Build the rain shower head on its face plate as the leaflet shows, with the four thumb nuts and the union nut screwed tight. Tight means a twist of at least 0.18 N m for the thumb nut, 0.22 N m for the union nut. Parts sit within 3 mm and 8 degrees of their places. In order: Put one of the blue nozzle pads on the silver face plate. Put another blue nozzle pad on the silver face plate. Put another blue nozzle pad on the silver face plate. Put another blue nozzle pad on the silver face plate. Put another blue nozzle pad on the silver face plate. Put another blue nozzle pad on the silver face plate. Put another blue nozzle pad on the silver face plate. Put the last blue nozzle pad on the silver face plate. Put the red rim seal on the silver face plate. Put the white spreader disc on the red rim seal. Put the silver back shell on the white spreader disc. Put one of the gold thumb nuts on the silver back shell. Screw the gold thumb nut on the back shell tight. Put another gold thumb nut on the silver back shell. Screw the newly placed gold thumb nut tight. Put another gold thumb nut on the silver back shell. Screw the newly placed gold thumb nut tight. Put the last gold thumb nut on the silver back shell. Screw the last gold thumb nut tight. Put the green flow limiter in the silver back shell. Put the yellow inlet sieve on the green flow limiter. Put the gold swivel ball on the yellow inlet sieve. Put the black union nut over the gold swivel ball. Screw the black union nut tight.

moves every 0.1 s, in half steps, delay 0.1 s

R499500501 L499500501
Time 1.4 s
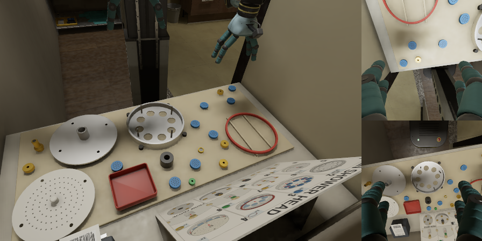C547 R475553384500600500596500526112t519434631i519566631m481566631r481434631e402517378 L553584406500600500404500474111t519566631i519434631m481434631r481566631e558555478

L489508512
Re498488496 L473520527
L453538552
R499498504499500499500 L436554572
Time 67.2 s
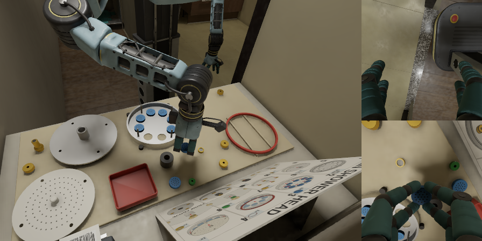C547 R511618335501600499478500402004t520491629i519511630m481508629r481489630e441548364 L557678521500600500420500440111t519566631i519434631m481434631r481566631e552555555

R381494576501508501500
R394496569504508501500
R418500553
R441506539
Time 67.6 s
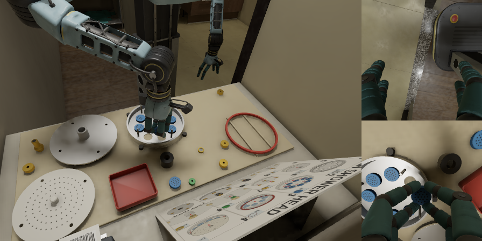C547 R491617348501600499473499404004t520491629i519511630m481508629r481489630e421538370 L557678521500600500420500440111t519566631i519434631m481434631r481566631e552555555

R467526522501502501500
R485546511
R497556503
R500550500
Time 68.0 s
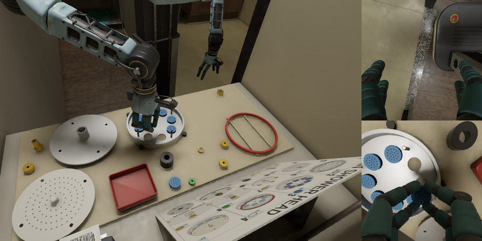C547 R483621353500600500472500404004t520491629i519511630m481508629r481489630e416536373 L557678521500600500420500440111t519566631i519434631m481434631r481566631e552555555

R500536500
R499524501
R500512503500500500500
hold
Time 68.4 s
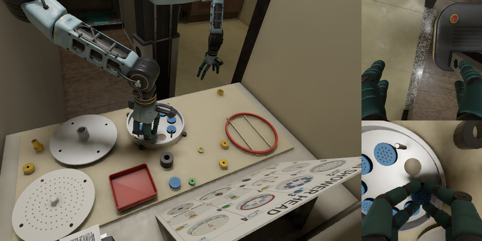C547 R483628353500600500472500404004t520491629i519511630m481508629r481489630e418539372 L557678521500600500420500440111t519566631i519434631m481434631r481566631e552555555

hold
hold
R500504500
R501508499
R501510499
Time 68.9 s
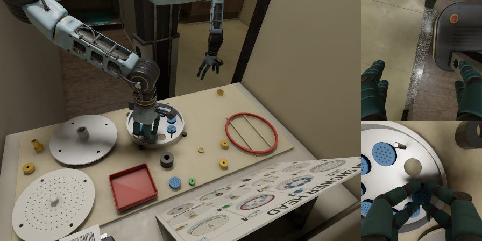C547 R483629353500600500472500404004t520491629i519511630m481508629r481489630e418539372 L557678521500600500420500440111t519566631i519434631m481434631r481566631e552555555

R500510500t499506498
Rt499503500i500491497m500495498r500509496
R500504500t499496501i500500499m500504501r500499499
Rt499491502i500507501m500510502r500493501
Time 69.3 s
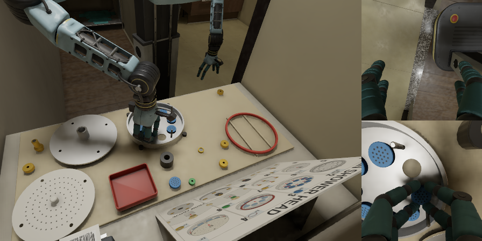C547 R483631353500600500472500404005t521490630i519512630m481509629r481489630e418540372 L557678521500600500420500440111t519566631i519434631m481434631r481566631e552555555

Rt499491501i500507501m500511502r500492501
Rt498492501i500507501m500510502r500492501
Rt497494501i500504501m500508502r500493501
Rt499499500m500507501r500493500
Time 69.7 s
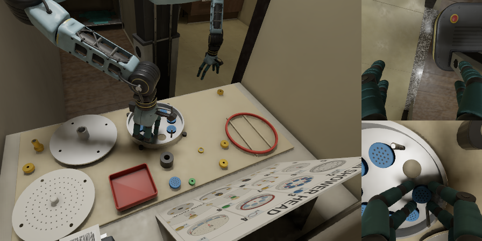C547 R483631353500600500472500404021t519480631i519518631m481516630r481483631e419540372 L557678521500600500420500440111t519566631i519434631m481434631r481566631e552555555

Rt500498500i500506500m500511501r500491500
R499496501i500507500m500511501r500496500
R500492503m500511501
Ri500505500m500511501
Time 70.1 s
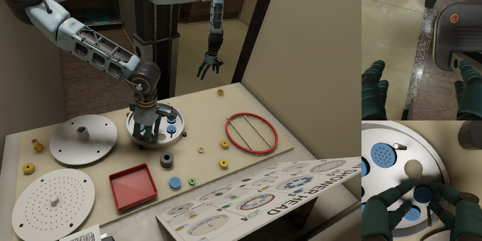C547 R484630354500600500472500404028t519478631i519523631m481521630r481476631e419540372 L557678521500600500420500440111t519566631i519434631m481434631r481566631e552555555

Rm500509501r500501500
Ri500499500r500502500
Ri500498500m500507502
Ri500497500
R497498497t500498500i500499500m500508502r500499500
R497488497
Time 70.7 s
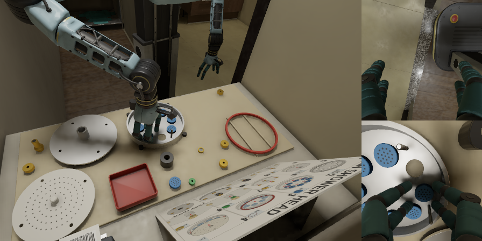C547 R484629354500600500471500404029t519478631i519523631m481524631r481477631e418540372 L557678521500600500420500440111t519566631i519434631m481434631r481566631e552555555

R497474497t500497500i500502500m500509501r500497500
R499452499
R501440496500498500500t500501500i500500501m500505500r500501500
R511444478500488500500i500499500m500498500r500501500
